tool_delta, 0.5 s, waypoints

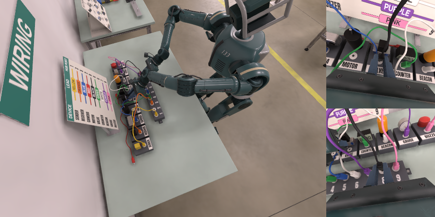R -183 863 739, -73 63 -27, -34 0 94, 15. L -259 864 566, -68 70 -24, -34 0 94, 15. Base. Camera 1740, -4 88 47, 100 5 0

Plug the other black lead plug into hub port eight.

R484500513500499500485 L485501514500500500485 B500500500
